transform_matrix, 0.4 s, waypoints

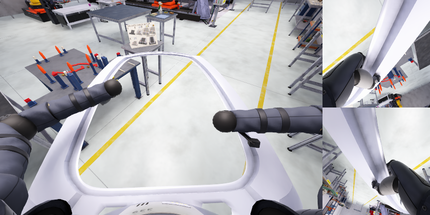R 454 -368 485, 60 -80 -4, 1 6 -100, 10, tips 17 46 122, 21 70 127, 4 72 127, -12 75 122, -28 85 110. L 596 368 488, 53 84 -5, 3 4 100, 6, tips 14 -42 122, 18 -62 127, 4 -64 127, -13 -68 122, -29 -68 110. Base. Head 0 50. Camera 135 -1 927, 64 0 -77, 0 -100 0
right matrix: -0.798 0.011 0.603 0.454 -0.601 0.060 -0.797 -0.368 -0.045 -0.998 -0.041 0.485; gripper: 0.010; thumb: 0.017 0.046 0.122; index: 0.021 0.070 0.127; middle: 0.004 0.072 0.127; ring: -0.012 0.075 0.122; little: -0.028 0.085 0.110
left matrix: -0.844 0.033 0.535 0.596 0.536 0.044 0.843 0.368 0.004 0.998 -0.055 0.488; gripper: 0.006; thumb: 0.014 -0.042 0.122; index: 0.018 -0.062 0.127; middle: 0.004 -0.064 0.127; ring: -0.013 -0.068 0.122; little: -0.029 -0.068 0.110
base: 0.000 0.000 0.000
head: 0.001 0.874

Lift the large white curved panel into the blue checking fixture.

right matrix: -0.797 0.039 0.603 0.451 -0.600 0.059 -0.798 -0.365 -0.067 -0.998 -0.023 0.495; gripper: 0.000; thumb: 0.020 0.073 0.105; index: 0.020 0.043 0.117; middle: 0.004 0.055 0.121; ring: -0.012 0.068 0.120
left matrix: -0.845 0.000 0.535 0.592 0.534 0.051 0.844 0.368 -0.027 0.999 -0.043 0.499; gripper: 0.000; thumb: 0.020 -0.072 0.105; index: 0.020 -0.035 0.115; middle: 0.005 -0.049 0.120; ring: -0.012 -0.060 0.120; little: -0.027 -0.062 0.109
